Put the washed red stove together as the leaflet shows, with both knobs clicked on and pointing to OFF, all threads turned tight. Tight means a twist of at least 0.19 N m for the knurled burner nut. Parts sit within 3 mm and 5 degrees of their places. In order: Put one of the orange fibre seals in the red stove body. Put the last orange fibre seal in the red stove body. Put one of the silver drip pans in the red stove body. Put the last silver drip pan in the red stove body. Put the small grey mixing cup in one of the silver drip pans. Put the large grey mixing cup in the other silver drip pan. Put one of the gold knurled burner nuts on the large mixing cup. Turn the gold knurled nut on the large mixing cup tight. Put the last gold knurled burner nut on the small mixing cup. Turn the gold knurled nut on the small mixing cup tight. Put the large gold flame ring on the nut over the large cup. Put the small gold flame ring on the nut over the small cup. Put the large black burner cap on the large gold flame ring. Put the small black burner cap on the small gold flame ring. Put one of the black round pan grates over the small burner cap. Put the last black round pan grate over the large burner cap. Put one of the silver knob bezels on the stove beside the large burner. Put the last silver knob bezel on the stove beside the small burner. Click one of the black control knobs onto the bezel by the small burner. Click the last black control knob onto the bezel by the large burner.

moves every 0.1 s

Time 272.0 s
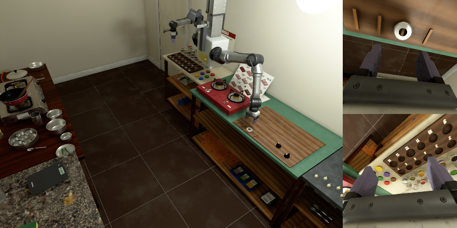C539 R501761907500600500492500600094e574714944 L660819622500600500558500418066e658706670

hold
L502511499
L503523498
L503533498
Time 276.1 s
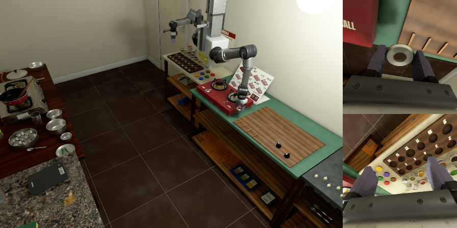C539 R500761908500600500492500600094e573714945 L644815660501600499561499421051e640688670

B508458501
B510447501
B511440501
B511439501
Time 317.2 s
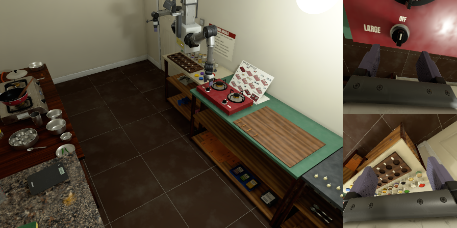C539 R446761995500600500492500600094e518714999 L587809753503600502553500415070e580679761

L484449490
L485459491
L487471493
L492484496
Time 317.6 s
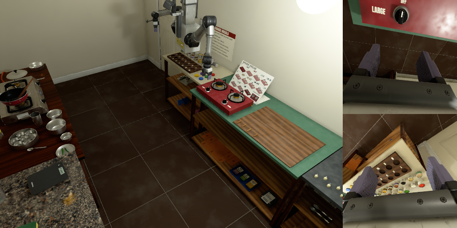C539 R446761995500600500492500600094e518714999 L581789749503600501553500415070e579665774

L497494498
hold
hold
L500500500
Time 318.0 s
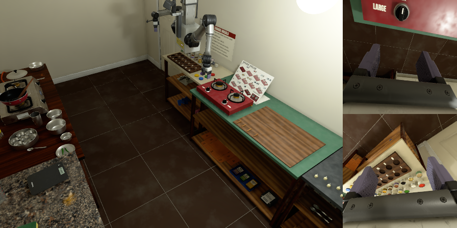C539 R446761995500600500492500600094e518714999 L579787748503600502553500415070e579664776

hold
hold
hold
hold
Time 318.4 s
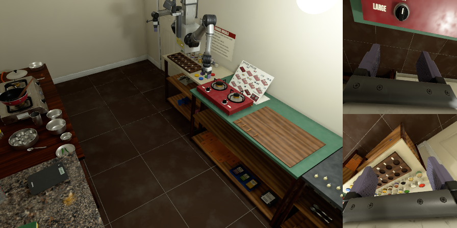C539 R446761995500600500492500600094e518714999 L579787748503600502553500415070e579664776

hold
hold
hold
hold
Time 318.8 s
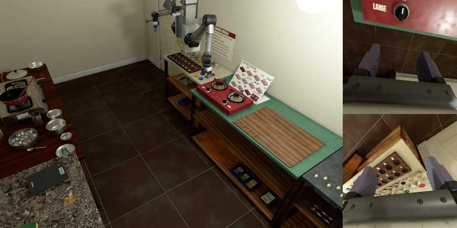C539 R446761995500600500492500600094e518714999 L579787748503600502553500415070e579664776

done
